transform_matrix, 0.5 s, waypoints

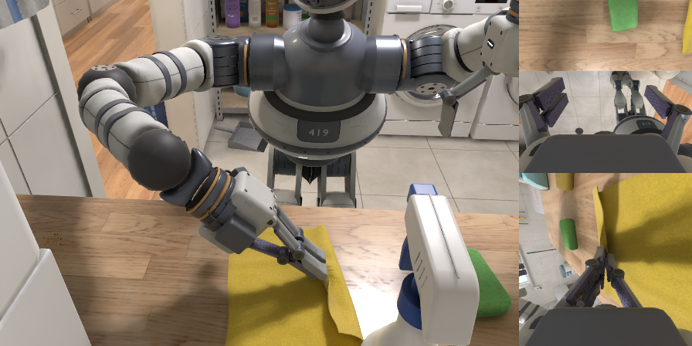R 526 -28 939, 3 77 -64, 7 -64 -77, 2. L 396 208 1061, 0 0 -100, 0 -100 0, 120. Camera 903 -60 1354, -81 -7 -59, -8 100 -1
right matrix: 0.997 0.072 0.031 0.526 0.022 -0.640 0.768 -0.028 0.075 -0.765 -0.639 0.939; gripper: 0.002
left matrix: 1.000 0.001 0.001 0.396 0.001 -1.000 -0.001 0.208 0.001 0.001 -1.000 1.061; gripper: 0.120

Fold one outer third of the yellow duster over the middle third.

right matrix: 0.997 0.069 0.029 0.532 0.020 -0.614 0.789 -0.074 0.072 -0.787 -0.613 0.940; gripper: 0.000
left matrix: 1.000 0.001 0.001 0.397 0.001 -1.000 0.000 0.208 0.001 0.000 -1.000 1.060
